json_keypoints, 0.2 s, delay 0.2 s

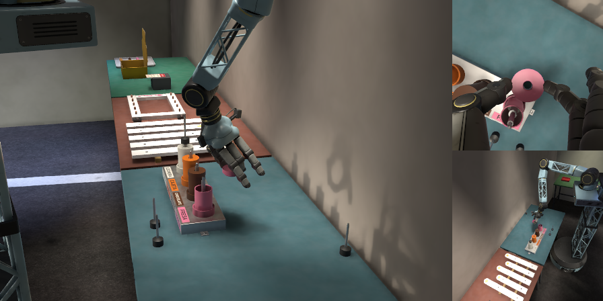R 593 70 962, 38 4 -92, 17 -99 2, 49, tips 0 -37 175, 30 103 173, 0 35 177, -30 105 172. Camera -91 -1154 1576, 44 81 -37, 88 -48 1
{"arm": {"points": [547.7, 64.7, 1072.7, 587.4, 104.0, 961.1, 598.9, 35.8, 962.6], "thumb": [0.0, -37.1, 175.4], "index": [30.3, 103.0, 172.8], "middle": [0.0, 35.5, 177.5], "ring": [-30.3, 104.8, 171.6]}}

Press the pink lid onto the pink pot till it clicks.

{"arm": {"points": [538.0, 66.8, 1096.3, 578.5, 99.6, 984.8, 588.1, 45.8, 985.8], "thumb": [0.0, -11.2, 167.4], "index": [30.3, 99.3, 175.0], "middle": [0.0, -4.2, 163.4], "ring": [-30.3, 94.5, 176.2]}}
